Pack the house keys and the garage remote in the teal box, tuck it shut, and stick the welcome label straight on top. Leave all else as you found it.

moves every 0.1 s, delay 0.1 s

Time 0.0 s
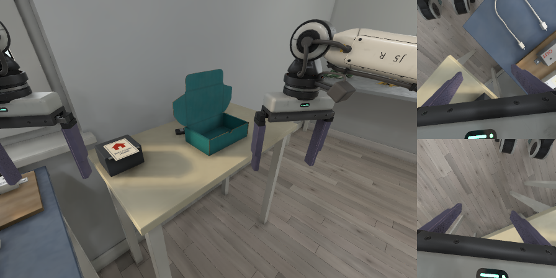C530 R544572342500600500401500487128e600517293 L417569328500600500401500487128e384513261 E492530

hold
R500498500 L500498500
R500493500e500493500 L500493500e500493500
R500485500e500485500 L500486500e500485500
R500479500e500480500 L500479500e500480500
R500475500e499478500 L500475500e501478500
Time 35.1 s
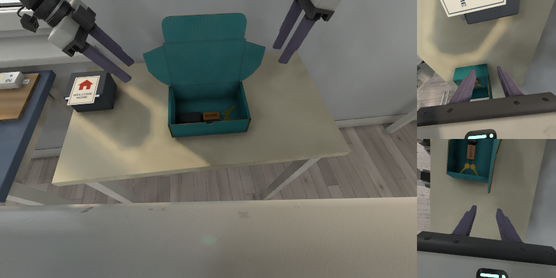C560 R550588369483598499492500600052e591520300 L444595360550587504492500600057e387537286 E499560

R473500497 L528500501
R469500496 L532500502
R472500497 L528500501
R480500498 L520500501
R490500499 L511500501
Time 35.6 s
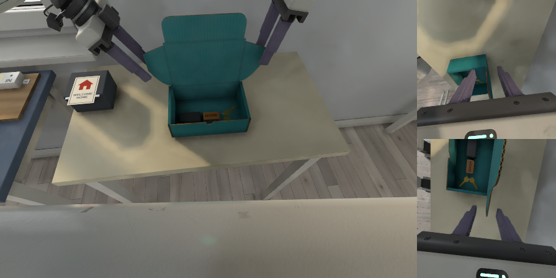C560 R535588367483598499492500600052e585520302 L458595361550587504492500600057e392537290 E499560

hold
hold
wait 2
R500500500500500500460 L499500500500500500460
R500500500500500500460 L500500500500500500460
R500500500500500500460 L500500500500500500460
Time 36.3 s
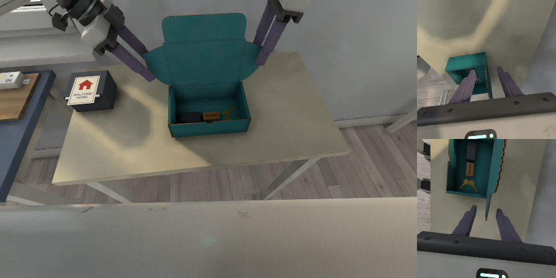C560 R534588367483598499492500600052e584520303 L460595361550587504492500600057e393538291 E499560

R500500500500500500460
R500500500500500500478 L500500500500500500464
hold
hold
hold
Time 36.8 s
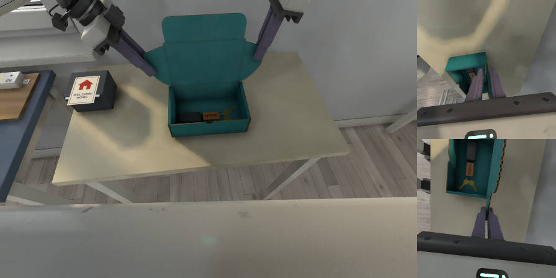C560 R534588367482598499492500600002e584520303 L460595361550587504492500600017e393538291 E499560

hold
hold
R500500499500501500500 L500500499500499500500
R501501498500506500500 L500501498500494500500
R501501496500511500500 L501501496500489500500e488495491
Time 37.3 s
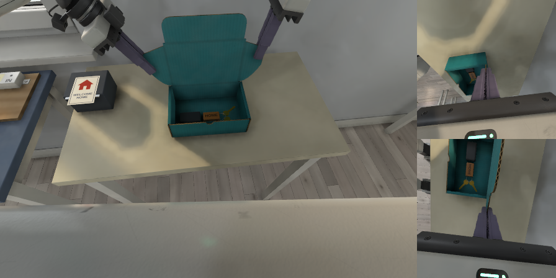C560 R534588367482598499494500600002e584519303 L460595361550587505491500600002e393538291 E499560

R501501495499515500500 L502501494500485500500
R500501494499518500500 L502501493499483500500
R499501493499519500500 L502501493499482500500
R499501493499518500500 L503501493499482500500
R498501494499518500500 L503501494499482500500
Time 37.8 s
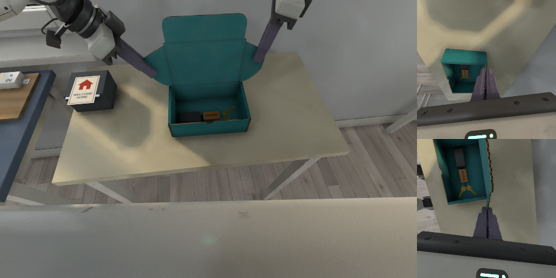C560 R534588364483598505525500597002e589517300 L461595357546586520461500592002e385535285 E499560

R498501494499519500500e504491496 L504501494499482500500
R497501494499519500500 L504501494499481500500
R497501494499519500500 L505501494499481500500
R496501495499519500500 L505501495499482500500
R496501495499519500500 L506501495499482500500
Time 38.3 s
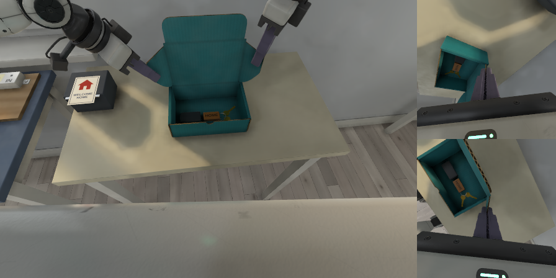C560 R532588360485598511557500582002e592514298 L463595354537586535431500572002e382533281 E499560

R496501495499519500500 L506501496499481500500e507493507
R496501495499518500500 L507501496499482500500
R495501495500518500500 L507501496500482500500
R495502494502519500500 L507502495502482500500
R495502493503518501500 L507503495503482500500
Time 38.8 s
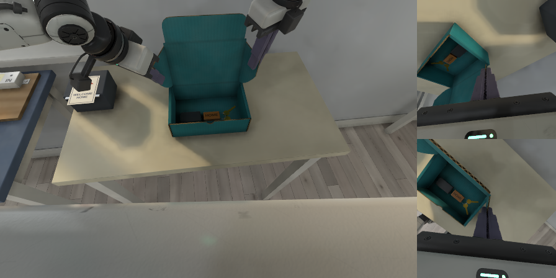C560 R530588357490598516582499557002e592510297 L466595352522586547410499544002e385531284 E499560

R495502493504518501500 L507503495504482500500
R494503492505518502500 L507504495505483499500
R495504492506517502500 L507504495506484499500
R495504492507516503500e497489497 L507505495507484499500
R495505492508516503500 L507506495508484498500
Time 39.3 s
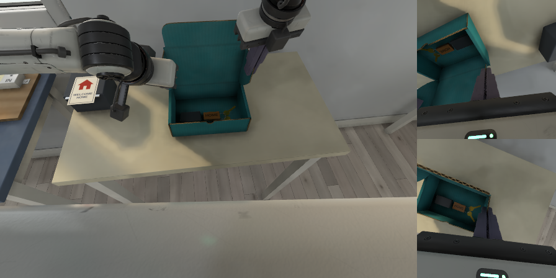C560 R527589353494595530596497527002e592505295 L470596349505579561401497512002e393533291 E499560

R495505492508516504500 L507506495509485498500
R495506492509514504500 L506507496510486498500e523513513
R498509491513509503500 L504509495513491499500e519515509
R500511490516503502500 L502512494516497501500e513518505
R502513490517500501500 L500512494516501502500e510518502
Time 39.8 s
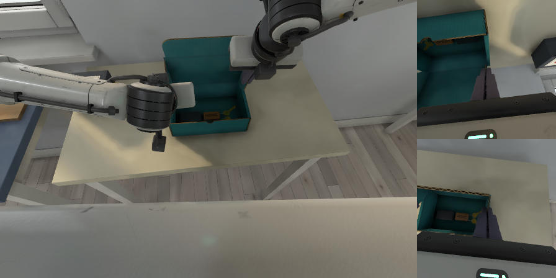C560 R525593349497586552600501505002e591501294 L473600346492563578401501489002e404541298 E499560

R502513491516498500500 L499512495516502503500e509519501
R502512493514497499500e502521508 L499511496514503503500e508516500
R501509494511497499500e506525507 L498509497511503503500
R501505497506498499500e504517504 L499506498505502502500
R500502500
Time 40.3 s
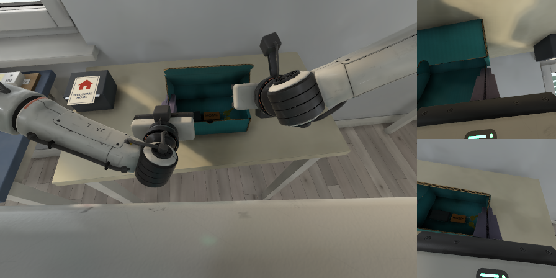C560 R526598344494568573600499509002e592510297 L473604344494539592400499494002e409550298 E499560

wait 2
R500501500499500500540
R500501500499500500540
R500501500499500500540
R499501500500500500540
R499501500500500500540
R500500501499500500535
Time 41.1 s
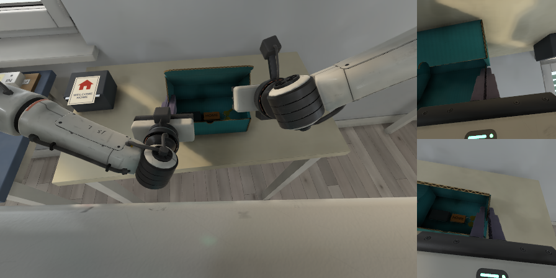C560 R526599344494568573600498510021e593512297 L473605344494539592400499494002e409550298 E499560

hold
hold
hold
hold
R500500499
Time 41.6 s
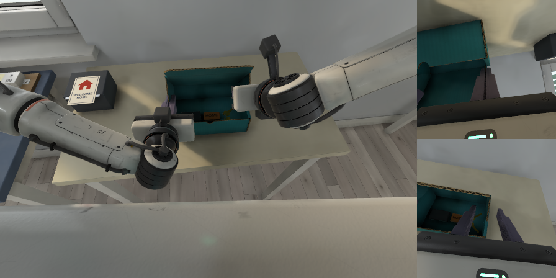C560 R526599344494568573600498510056e593512297 L473605344494539592400499494002e409550298 E499560

R501499493498498498500
R502498487496496496500
R503496480493493493500
R505494476491491490500
R509491480491489489500e512484487
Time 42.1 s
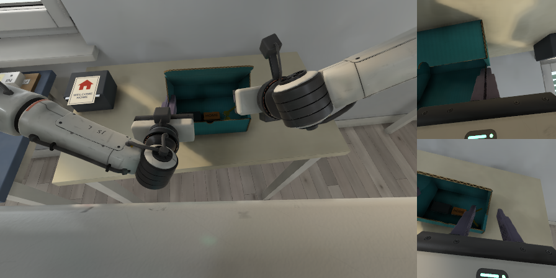C560 R526598339494573568598493516056e594508295 L473605344494539592400499494002e409550298 E499560

R513489487492487489500e519488483
R516488492494487490500e521490481
R516486495494486490500e523495480
R515485499494485490500e520495481
R512483502495485490500
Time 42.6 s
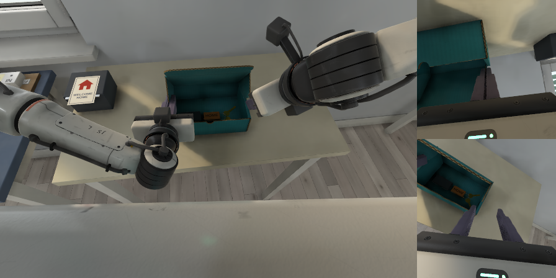C560 R533591332495583556589478541056e604502286 L473605344494538592400499494002e409550298 E499560

R507480507496485490500
R501478512496485490500
R498476516495484491500
R496475517495484491500
R495474517496484491500
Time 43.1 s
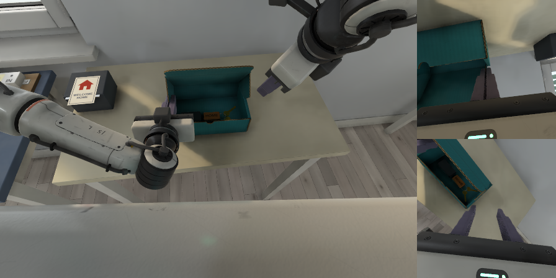C560 R536580336495588546568469566056e606496280 L473605344494539592400499494002e409550298 E499560

R494474517496484491500
R492476516496484492500
R489480514497483492500
R482488510497483492500
R473495504497483493500e473494513
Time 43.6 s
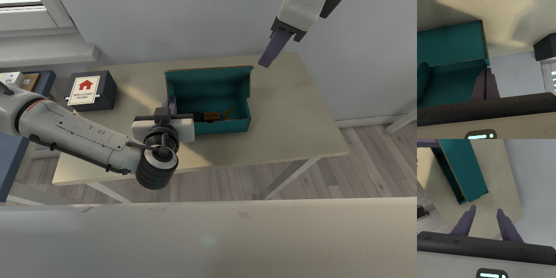C560 R532566345496592538539466586056e599492283 L473605344494539592400499494002e409550298 E499560

R466501500497483494500
R463504498497483494500
R462506497497483494500 L500502501499500500500
R462507496497484494500
R468514489496489496500
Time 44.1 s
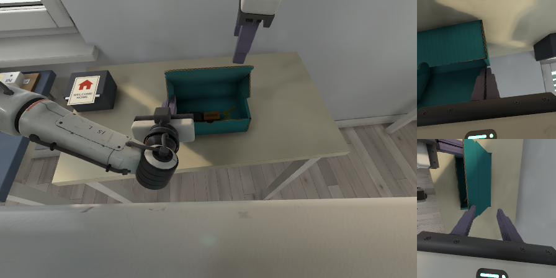C560 R514566345497595531505469595056e582491292 L473605344494538592400499494002e409550298 E499560

R475522484495494498500
R482528485494498500500
R488532490494500500500 L500501500
R493534498493500500500e489516510
R496532505492501501500
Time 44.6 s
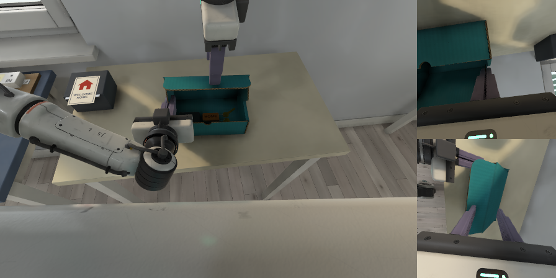C560 R502578339500598521492479598056e571496298 L472605344495537593400500494002e409551298 E499560

R498526509490501501500
R498521511489501500500
R498516510491501500500
R498512508493501501500
hold
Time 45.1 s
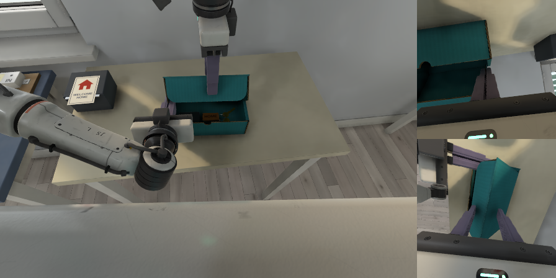C560 R501589342501600501492499600056e564507304 L473605344495538593400500494002e409551298 E499560

hold
R500503502
hold
R500502502501500500480 L501501500498500502532
hold
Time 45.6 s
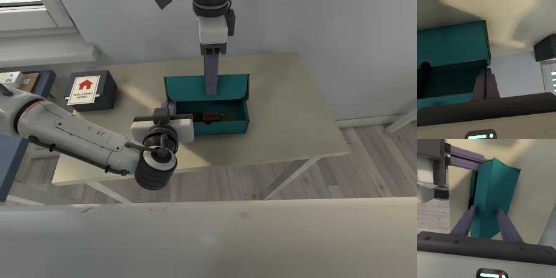C560 R501590343501600498492502600056e562509304 L473605344495538592400500494002e409551298 E499560

R500502502501501501500
hold
hold
hold
L499500499
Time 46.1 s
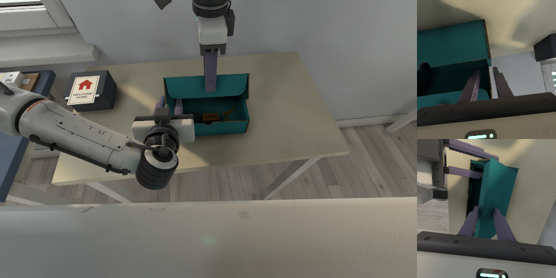C560 R500590344500600499492501600038e562509304 L473605343494539592400499494034e409550298 E499560

R502502500499500500497 L499499491500501501500
L499499482500502503500
L495497477501504508500
R502502500500501500500 L490495477502506513500
R502505497504501500500 L482494483502507516500e488495496
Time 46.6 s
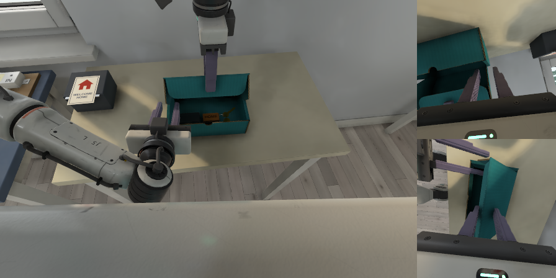C560 R500591344500600499492501600037e562509304 L471604335496538593401490499034e409551298 E499560

R502508494509500500500 L475494489501508517500e474495488
R502512492513500500500 L471495495501508516500e465497480
R502515490516501500500 L470497500502508516500e462496476
R503517490518501500500 L470499503502508516500e461493473
R503518490518500501500 L470499504502508516500e461493468
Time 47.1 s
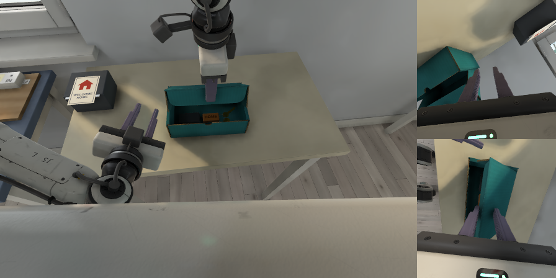C560 R500596340499597522493478597037e567504302 L457602331499534594410459513034e394549290 E499560

R502519491517500501500 L470500504502508517500e462494464
R502518493516500500500 L471501504502508517500e465494461
R502516494514500500500 L471502505502508516500e467494457
R501513496511500500500 L470503506502508516500e471494455
R501508497505500500500 L471503506502508516500e475494455
